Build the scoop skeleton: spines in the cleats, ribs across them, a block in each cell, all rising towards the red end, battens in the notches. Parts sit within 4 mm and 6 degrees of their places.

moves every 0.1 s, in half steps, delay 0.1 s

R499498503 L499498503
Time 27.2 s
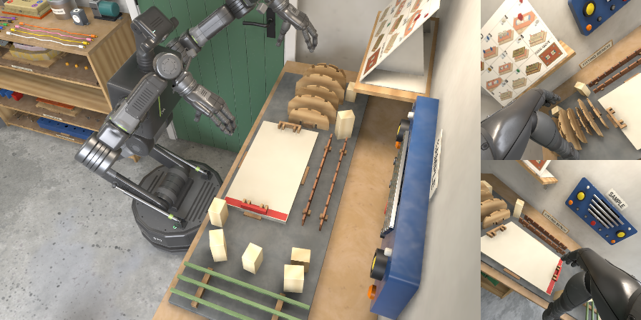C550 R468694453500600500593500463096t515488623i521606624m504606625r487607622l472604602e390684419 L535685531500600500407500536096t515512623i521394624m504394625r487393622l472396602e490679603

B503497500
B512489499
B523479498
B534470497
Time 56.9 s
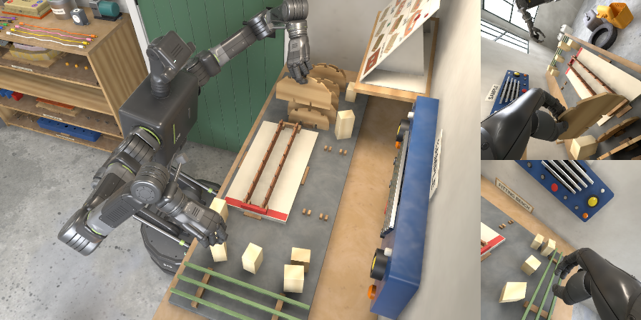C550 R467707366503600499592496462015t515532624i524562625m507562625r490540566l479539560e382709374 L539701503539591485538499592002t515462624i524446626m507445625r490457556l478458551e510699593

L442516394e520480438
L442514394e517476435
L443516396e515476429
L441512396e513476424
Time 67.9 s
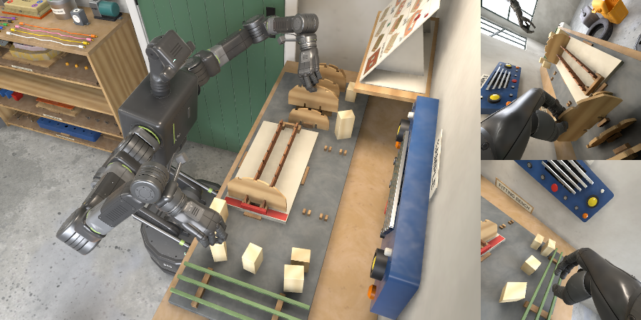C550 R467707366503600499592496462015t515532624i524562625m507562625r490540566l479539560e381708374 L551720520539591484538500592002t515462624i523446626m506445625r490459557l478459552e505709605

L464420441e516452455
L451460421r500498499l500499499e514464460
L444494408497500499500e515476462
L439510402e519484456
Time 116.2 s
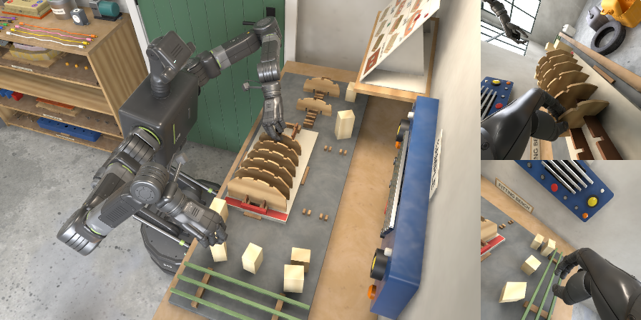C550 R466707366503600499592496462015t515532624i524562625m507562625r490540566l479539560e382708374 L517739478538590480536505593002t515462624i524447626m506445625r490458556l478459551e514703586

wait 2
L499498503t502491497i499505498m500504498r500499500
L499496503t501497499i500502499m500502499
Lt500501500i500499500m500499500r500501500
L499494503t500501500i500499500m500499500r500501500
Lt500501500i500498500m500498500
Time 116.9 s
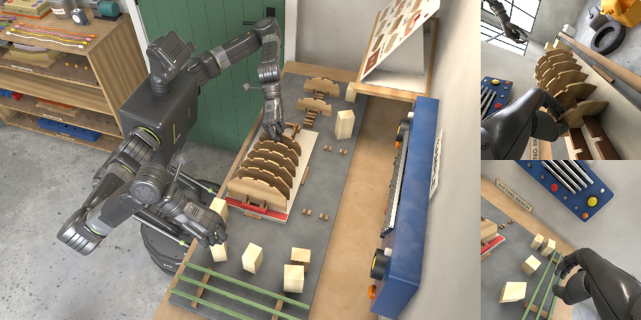C550 R466707365503600499592496462015t515532624i524562625m507562625r490540566l479539560e382708374 L517739478538591480536505593004t515464624i524445626m506444626r490458556l478459551e514703586

L499490503t500502500i500498500m500497500
L499470503t500505500i499493500m500494500r500500501l500501501e497482497
L500448506t500502500i499496500m500498500r500502503l501502503e492476501
L513440527t500504500i500494500m500496500r500501506l500502505e487484520
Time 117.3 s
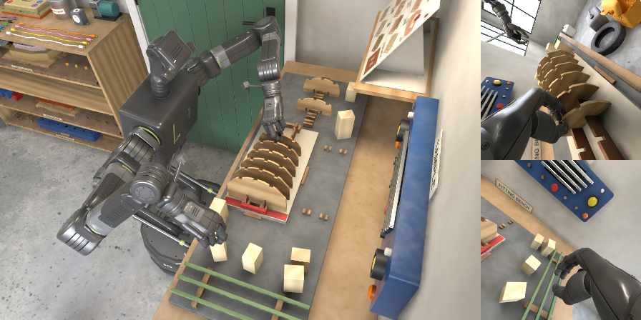C550 R467707366503600499592496462015t515532624i524562625m507562625r490540566l479539560e382708374 L517736478538590480536505593012t514467625i524441626m506440625r490459557l478459552e514702586

L530452555t501502500e482504542
L548474582r500500503e475522562
L557494600502500499500r500500502l501500502e467530569
L560506607r500500502e464534572
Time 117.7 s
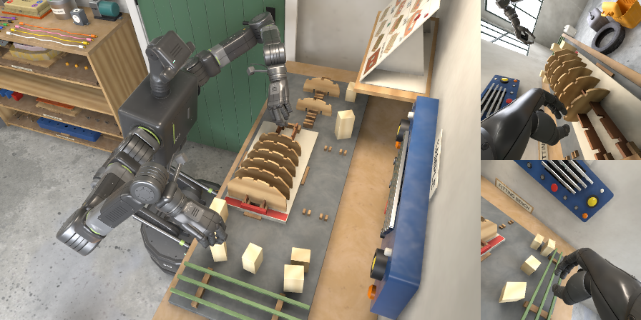C550 R466707366503600499592496462015t515532624i524562625m507562625r490540566l479539560e382708374 L524728489538590480536505593018t515470624i524437626m506437625r490460562l478461556e511702593

L562508607502502499500r500500502l500500502e463534564
L561508605502502499500r500500502l500500502e463530558
L561508605504500499500r500500502
L560508605
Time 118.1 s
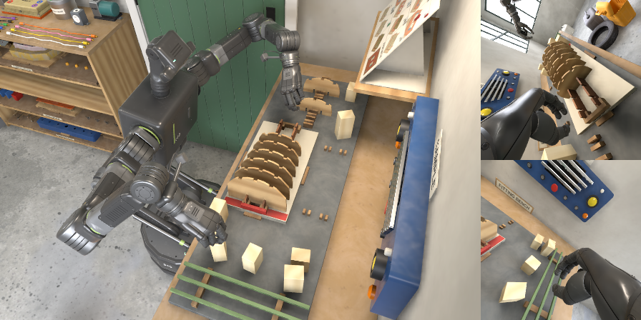C550 R466707366503600499592496462015t515532624i524562625m507562625r490540566l479539560e381708374 L537730509538590481537504593018t515470624i524436626m506437625r490460565l478461559e504708606

L562508607504500500500
L562508607
L561506605
L561506605502500499500
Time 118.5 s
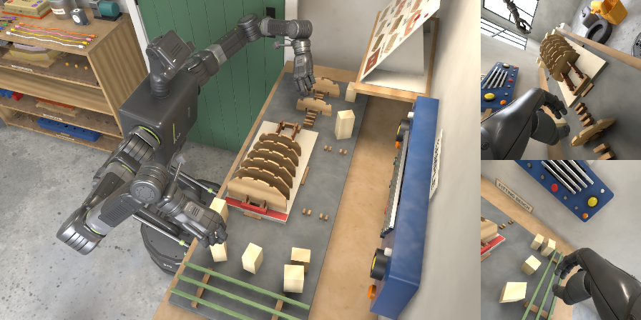C550 R467707366503600499592496462015t515532624i524562625m507562625r490540566l479539560e381708374 L549732530538591483537502593018t515470624i524436626m506437625r490460566l479461559e498713614

L561506603503500497500e486502514
L558508602
L554508597504500499500
L541514574
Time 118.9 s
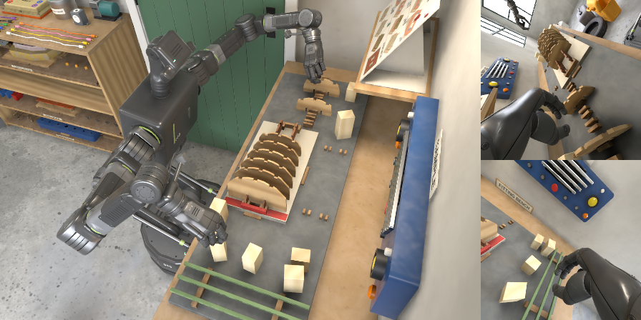C550 R467707366503600499592496462015t515532624i524562625m507562625r490540566l479539560e382708374 L562733550539591483538501593018t515470624i524436626m506437625r490460566l479461559e495715617

L528518547
L511512522
hold
L498496501
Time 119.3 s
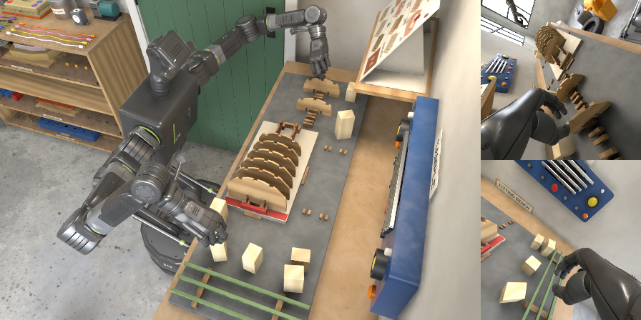C550 R467707366503600499592496462015t515532624i524562625m507562625r490540566l479539560e382708374 L567737558539591484538500593018t515470624i524436626m506437625r490460566l479461559e495716617

hold
hold
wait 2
L497498497
hold
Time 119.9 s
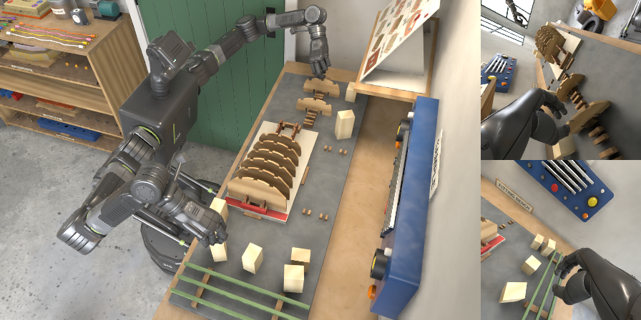C550 R467707366503600499592496462015t515532624i524562625m507562625r490540566l479539560e382708374 L567736558539591484538500593018t515470624i524436626m506437625r490460566l479461559e495716617

hold
hold
L498516501
L498536501t500497500i500503500m500503500
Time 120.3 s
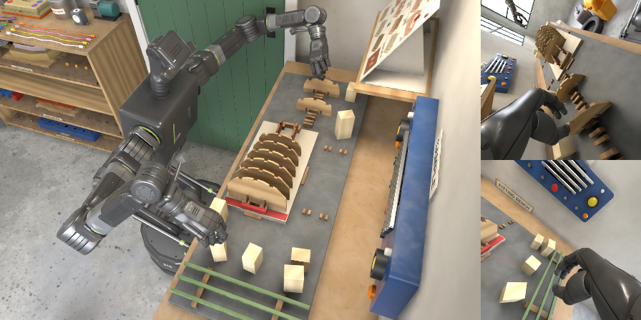C550 R467707366503600499592496462015t515532624i524562625m507562625r490540566l479539560e382708374 L567737558539591484538500593018t515470624i524436626m506437625r490460566l479461559e495716617

L499546503500502500500t500496499i499503499m500502499
L499542503t500498500i500503500m500502500
L499526503i500501500
hold
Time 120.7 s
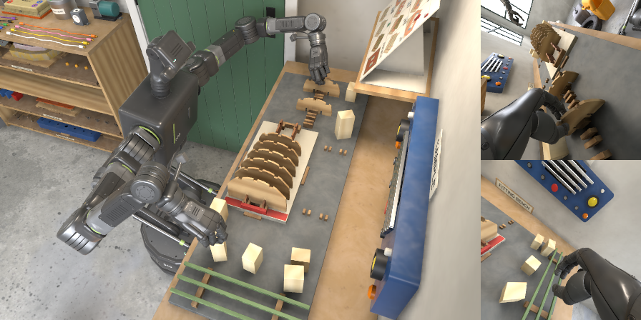C550 R467707366503600499592496462015t515532624i524562625m507562625r490540566l479539560e382708374 L567745558539591484539500592013t515467624i524440626m506439625r490460566l479461559e494718618

hold
Lt500497500i500504500m500503500
Lt500495500i500506500m500505500
Lt500495500i500506500m500505500
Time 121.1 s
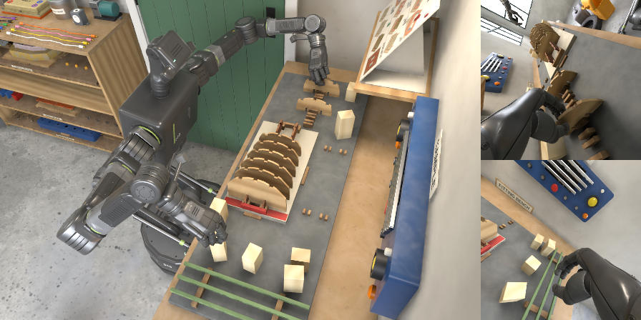C550 R467707366503600499592496462015t515532624i524562625m507562625r490540566l479539560e382708374 L567746558539591484538500592010t515466624i524442626m506441626r490460566l479461559e494719618

Lt500495500i500506500m500505500
Lt499500500i500502500m500506500
Lt500496499i499503499m500502499
Lt501490497i498505498m500502498r500500498l500500499
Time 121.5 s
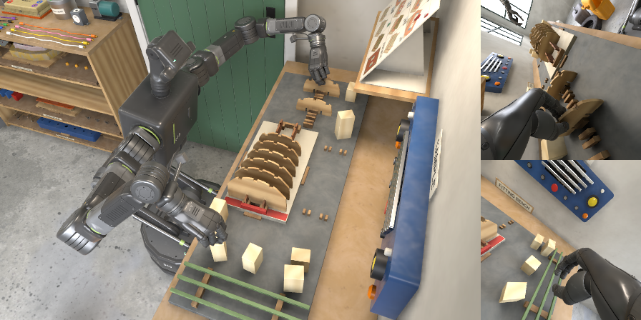C550 R467707366503600499592496462015t515532624i524562625m507562625r490540566l479539560e382708374 L567746558539591484538500592004t515465625i524446626m506446626r490460566l479461559e494718618

Lt501485495i498506497m500503497r500500497l501500497
Lt501487495
Lt501487495i499508497m500506497r500500497l501499497
L498494501t501488496r500500497
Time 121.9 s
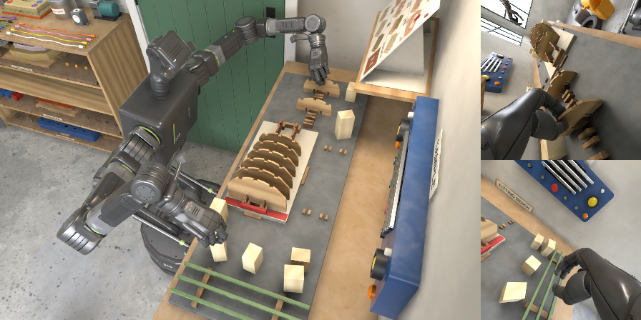C550 R467707366503600499592496462015t515532624i524562625m507562625r490540566l479539560e382708374 L567746558539591484538500592002t515462624i524445626m507445625r490460563l479461557e494719618

L498478501l500500498
L498458501r500500497l500500498
L497440499
L494432496r500499497l500499498e511478489
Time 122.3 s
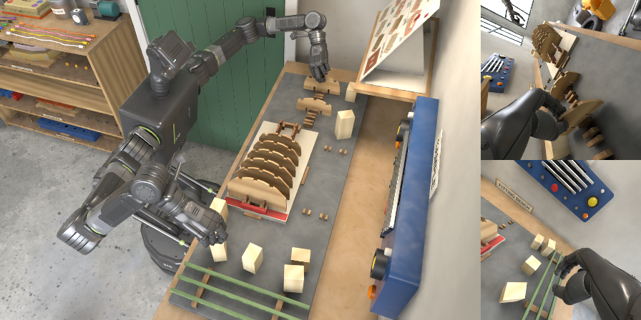C550 R467707366503600499592496462015t515532624i524562625m507562625r490540566l479539560e382708374 L567741558539591484538500592002t515462624i525446626m507446625r491460560l479460554e494718618

L480432471498500501500e509478490
L462436442e504478494
L445448416t502487496r499499499l500499499
L437458407498500501500
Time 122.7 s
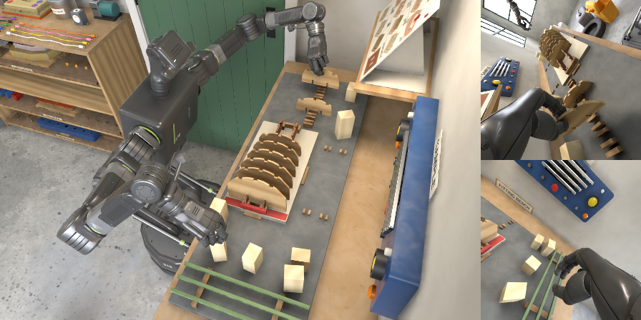C550 R467707366503600499592496462015t515532624i524562625m507562625r490540566l479539560e382708374 L561728549539591483538500592002t515463624i525447626m507446625r490459557l479459552e496713615

L434468399
L434476399r500499499
L434486399496500501500e517484483
L433496398e519484477
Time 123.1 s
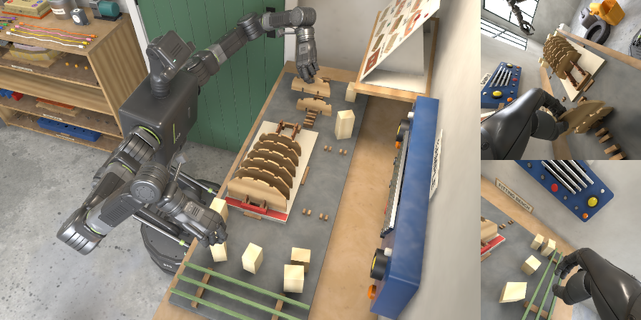C550 R467707366503600499592496462015t515532624i524562625m507562625r490540566l479539560e382708374 L550723531538591483538501592002t515462625i525447626m507446625r490458557l478458552e498711613

L432502400e522484474
L431506398498502501500e525484466
L433506398496502501500e527478461
L434506399e530476456
